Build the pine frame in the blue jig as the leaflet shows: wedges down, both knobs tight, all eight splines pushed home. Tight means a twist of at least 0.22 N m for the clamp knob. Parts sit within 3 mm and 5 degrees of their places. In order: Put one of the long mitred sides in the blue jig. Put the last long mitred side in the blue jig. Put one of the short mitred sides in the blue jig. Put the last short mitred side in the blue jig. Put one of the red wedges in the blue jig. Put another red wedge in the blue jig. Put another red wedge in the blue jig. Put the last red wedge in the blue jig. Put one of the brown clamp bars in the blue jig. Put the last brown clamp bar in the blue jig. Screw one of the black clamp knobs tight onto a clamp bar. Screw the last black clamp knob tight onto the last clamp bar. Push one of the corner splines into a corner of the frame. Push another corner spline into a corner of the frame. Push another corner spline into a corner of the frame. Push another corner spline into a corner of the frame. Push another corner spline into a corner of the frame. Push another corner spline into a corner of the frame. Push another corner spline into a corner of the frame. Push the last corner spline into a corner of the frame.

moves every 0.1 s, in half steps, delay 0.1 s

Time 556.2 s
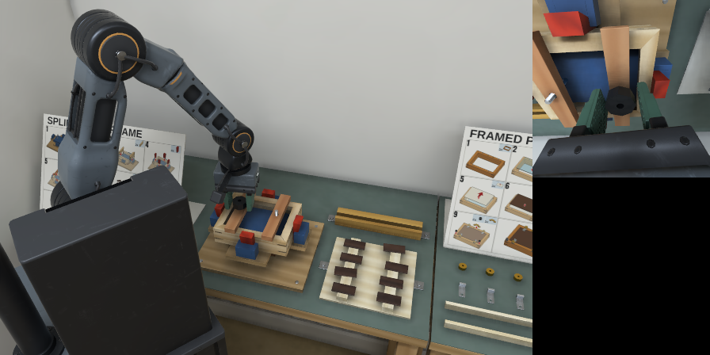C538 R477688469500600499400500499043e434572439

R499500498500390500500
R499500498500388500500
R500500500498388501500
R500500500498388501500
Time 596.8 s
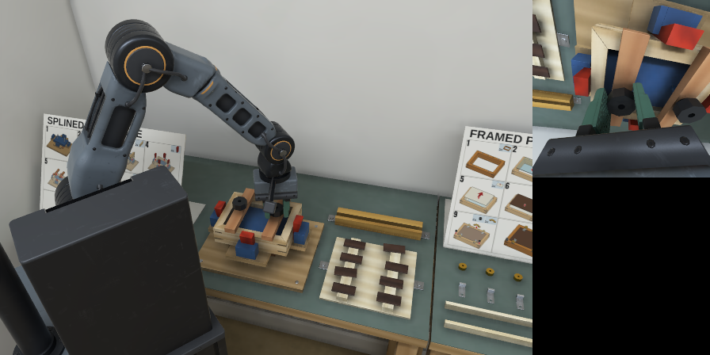C538 R499688461500600500401500515033e446577438

R498502501500604500500
R498502501500590500510
R498502501500556500500
hold
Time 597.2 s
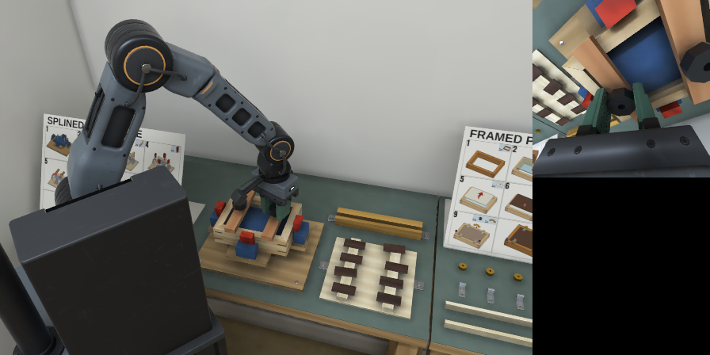C538 R499688461500600500434500575033e445576438

hold
hold
hold
hold
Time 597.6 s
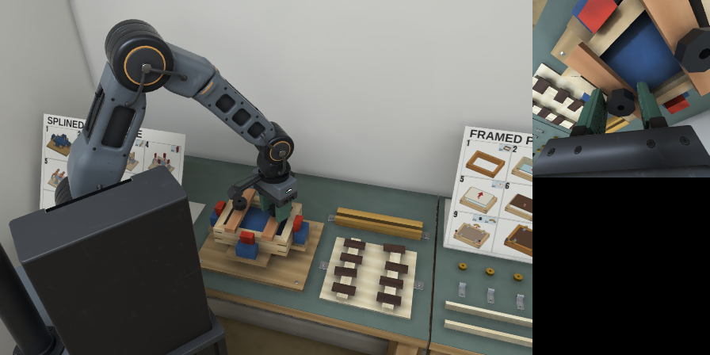C538 R499688461500600500437500577043e446577438

hold
R500498500500468500500
R500500500500434500500
R500500500500410500500
R500500500500398500500
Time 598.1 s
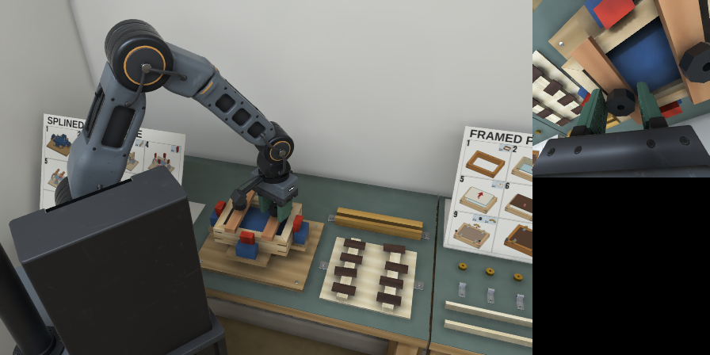C538 R499688461500600500416500554043e446577438

R502500499500390500500
R502500499500388500500
R501500502500388500500
R501500502500390500500
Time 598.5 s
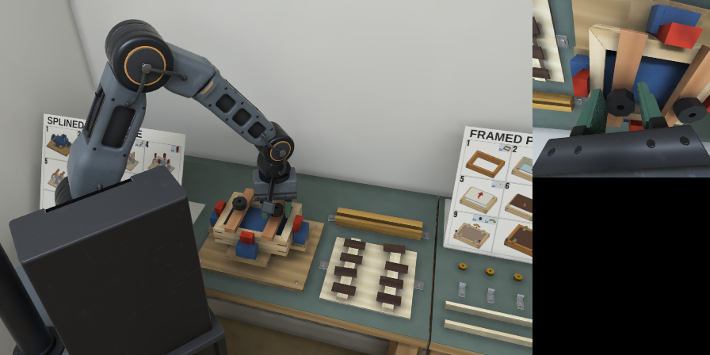C538 R499688461500600500403500477043e446577438

R500500500500390500500
R500500500500388500500
R500500500500388500500
R500500500500388500500
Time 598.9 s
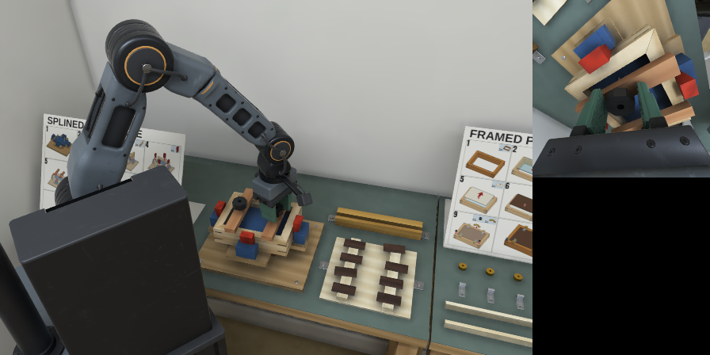C538 R499688461500600500451500413043e446577438

R500500500500388500500
R498500501500390500500
R498500501500390500500
R500500500500388500500
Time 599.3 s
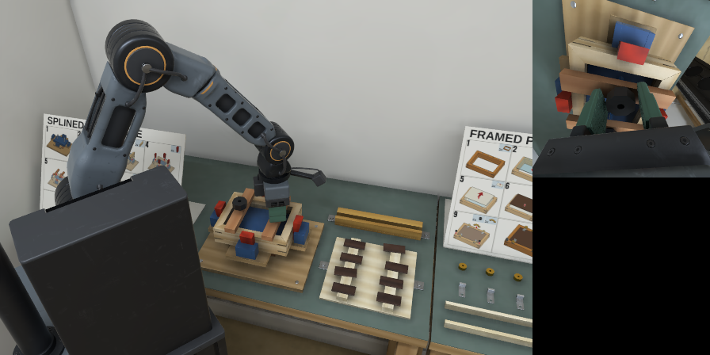C538 R499688461500600500530500404043e446577438

R500500500500388500500
R500500500500388500500
R498500501500388500500
R500500500500390500500
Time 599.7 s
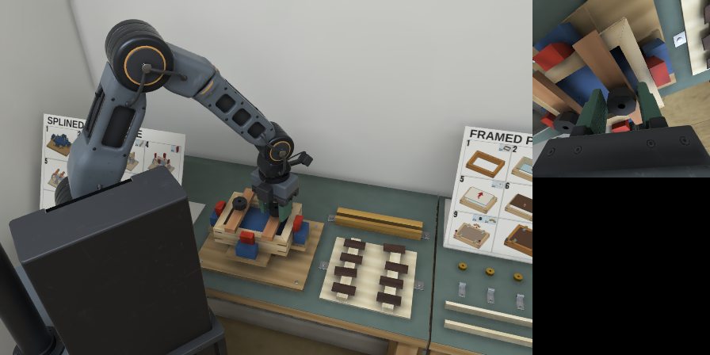C538 R499688461500600500590500457043e446577438

R500500500500390500500
R500500500500390500500
R498498501500398500500
R498498501500412500460
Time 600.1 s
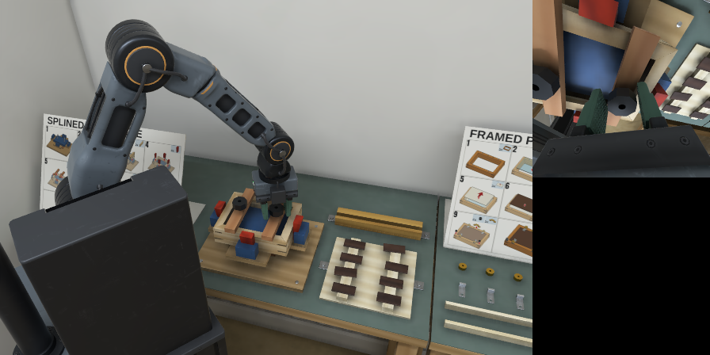C538 R499688462500600500594500535043e446577438

R500500500500446500460
R500500500500480500460
R500500500
R500500500500500500463
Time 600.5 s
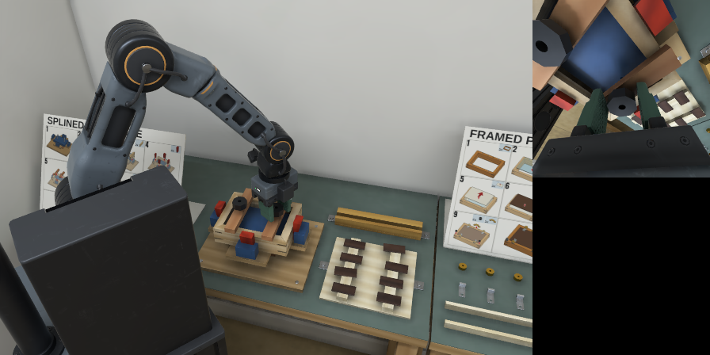C538 R499688462500600500577500564034e446577438

hold
R499500498500506500500
R499500498500534500500
R499500498500568500500
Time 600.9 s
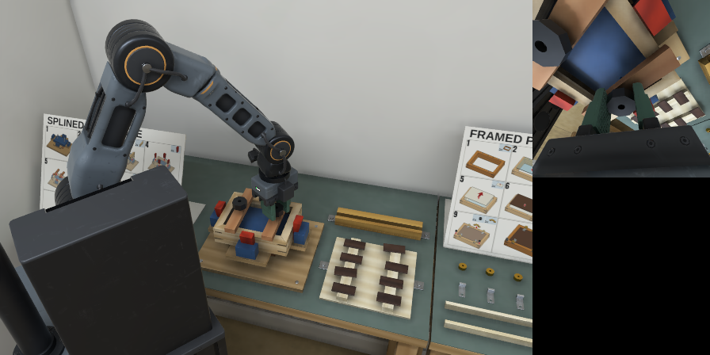C538 R499688462500600500580500560033e446577438

R499500498500594500500
R499500498500610500500
R499500498500618500500
R499500498498620501500
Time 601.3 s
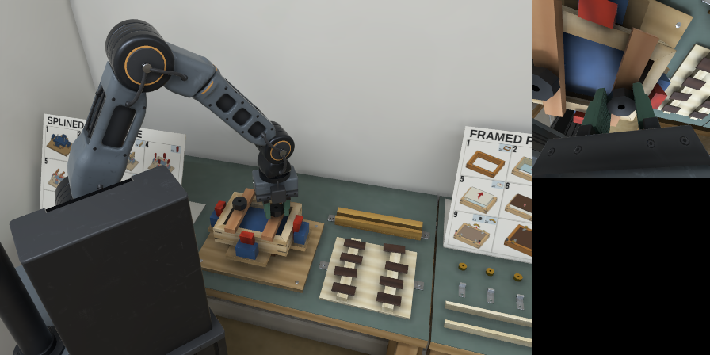C538 R499688462500600500600500495033e446577438

R499500498498620501500
R499500498498620501500
R499500498498620501500
R496500498498620501500
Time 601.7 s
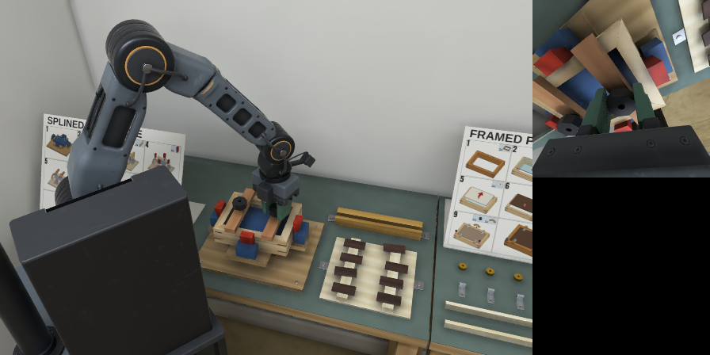C538 R500688462500600500560500420033e446577438

R496500498498618501500
R496500498498618501500
R496500498498618501500
R497500500498618501500
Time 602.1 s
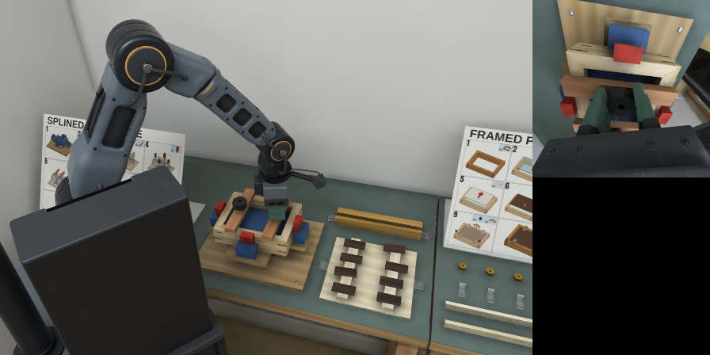C538 R500688461500600500477500403033e446577438

R497500500498618501500
R497500500498618501500
R497502500498618501500
R496502501500616500500
